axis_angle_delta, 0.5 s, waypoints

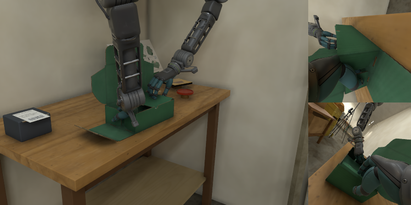R -1 -117 76, 17 29 -94, 9 95 31, 41, tips 15 19 125, 21 76 126, 4 75 125, -12 75 122. L 45 106 29, 80 7 -59, -2 100 9, 0, tips 15 -35 123, 20 -47 124, 4 -46 122, -12 -45 120. Base. Camera -665 870 419, 55 -78 -30, -82 -57 1

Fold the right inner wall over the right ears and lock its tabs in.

right position: 0.2 0.6 -0.7; rotation: -0.85 -0.52 -0.11 22.4; gripper: 4.1; thumb: 0.0 0.0 0.0; index: 0.0 0.1 0.0; middle: 0.0 -0.2 0.0; ring: 0.0 0.0 0.0
left position: -0.1 0.1 -0.3; rotation: -0.35 -0.78 -0.53 1.1; thumb: 0.2 -3.1 -1.5; index: -0.2 2.2 -1.3; middle: 0.2 0.9 -0.6; ring: 0.1 0.3 -0.1
base: 0.0 0.0 0.0
